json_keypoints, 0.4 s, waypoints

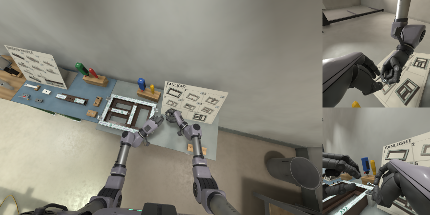R 480 -8 120, 21 84 -50, 89 5 45, 0, tips 15 38 108, 21 51 110, 5 44 64, -12 42 58, -28 40 52. L 435 25 156, 75 -48 -46, -19 51 -84, 18, tips 15 -31 124, 22 -63 125, 5 -63 126, -11 -40 66, -27 -38 60. Base. Camera 216 4 944, 36 3 -93, 8 -100 0
{"right": {"points": [453.8, -107.9, 180.8, 470.6, -8.0, 115.7, 488.4, -7.1, 124.7], "thumb": [15.4, 37.7, 108.1], "index": [21.2, 50.5, 109.7], "middle": [5.0, 44.4, 64.3], "ring": [-11.7, 41.9, 57.6], "little": [-27.6, 39.7, 51.7]}, "left": {"points": [345.2, 82.3, 211.6, 431.4, 34.5, 140.6, 438.5, 15.3, 172.1], "thumb": [14.8, -30.7, 124.4], "index": [21.9, -63.3, 125.3], "middle": [5.0, -63.2, 125.8], "ring": [-11.3, -40.1, 66.1], "little": [-27.1, -37.7, 59.5]}, "base": [0.0, 0.0, 0.000]}

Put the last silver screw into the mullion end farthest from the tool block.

{"right": {"points": [453.8, -107.9, 180.8, 470.5, -8.1, 115.6, 488.5, -7.1, 124.8], "thumb": [16.2, 41.1, 106.5], "index": [21.2, 46.4, 107.1], "middle": [5.0, 44.5, 64.3], "ring": [-11.4, 41.2, 58.4], "little": [-27.4, 39.7, 51.6]}, "left": {"points": [367.6, 48.9, 196.8, 454.3, 10.1, 121.1, 462.9, -10.7, 150.8], "thumb": [14.9, -31.2, 124.6], "index": [21.9, -63.5, 125.4], "ring": [-11.5, -40.1, 66.2], "little": [-27.3, -37.6, 59.6]}}
